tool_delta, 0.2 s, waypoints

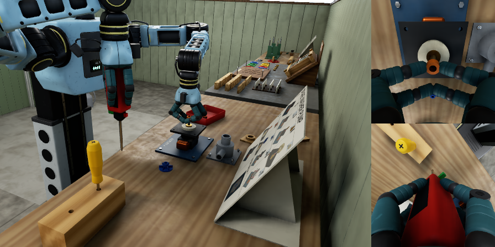R -147 204 614, 1 100 3, -36 -3 93, 17, tips 19 -16 129, 19 17 130, -19 18 130, -19 -17 130. L 21 377 886, 0 100 1, 91 0 -41, 11, tips 19 13 108, 19 -14 108, -19 -5 108, -19 6 108. Base. Camera 1326, 2 39 92, 100 -5 0

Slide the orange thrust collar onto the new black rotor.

R499500499499500499486t499528483i502458468m500457469r500543468 L501500506500499500489t500497498i500506497m500503497r500497497 B500500500
